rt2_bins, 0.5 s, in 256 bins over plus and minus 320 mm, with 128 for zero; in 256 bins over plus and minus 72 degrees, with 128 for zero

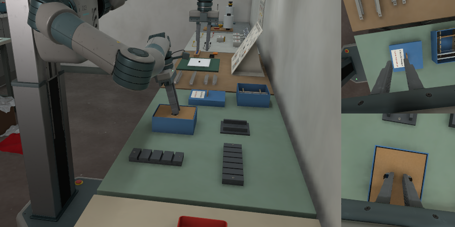R 499 -122 70, 26 0 -97, 0 -100 0, 23. L 566 249 238, 0 -1 -100, 100 0 0, 30. Base. Camera 665 -1353 557, -14 92 -38, 99 16 2

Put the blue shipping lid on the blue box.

0 128 120 143 128 130 128 179 138 116 98 128 128 128 195 128 128 128
